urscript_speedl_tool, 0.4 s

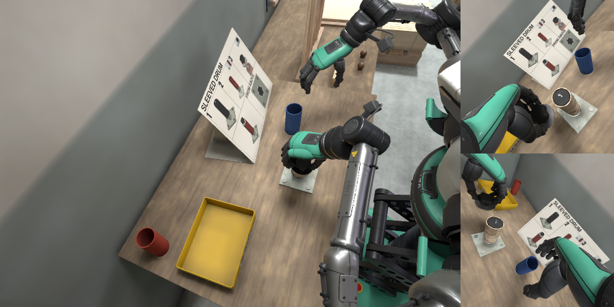R 200 541 581, 0 100 -1, -99 0 -12, 71, tips 15 4 125, 21 90 126, 4 90 125, -12 91 122, -28 93 108. L 113 574 348, -1 100 0, 78 1 -63, 36, tips 14 -20 124, 21 -72 125, 4 -71 125, -12 -64 122, -27 -67 109. Base. Camera 775, -12 82 56, 99 14 0

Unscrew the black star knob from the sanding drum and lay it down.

speedl(in_tool([0.181, 0.108, 0.045, 0.01, 0.00, -0.07]), a=5) # right
rq_move(66) # right
set_thumb([0.000, 0.000, 0.000]) # right
set_index([0.000, 0.000, 0.000]) # right
set_middle([0.000, 0.000, 0.000]) # right
set_ring([0.000, 0.000, 0.000]) # right
set_little([0.000, 0.000, 0.000]) # right
speedl(in_tool([-0.142, 0.070, 0.136, 0.01, -0.01, 0.64]), a=5) # left
rq_move(198) # left
set_thumb([0.000, 0.000, 0.000]) # left
set_index([0.000, 0.000, 0.000]) # left
set_middle([0.000, 0.000, 0.000]) # left
set_ring([0.000, 0.000, 0.000]) # left
set_little([0.000, 0.000, 0.000]) # left
set_base([0.000, 0.000, 0.000])
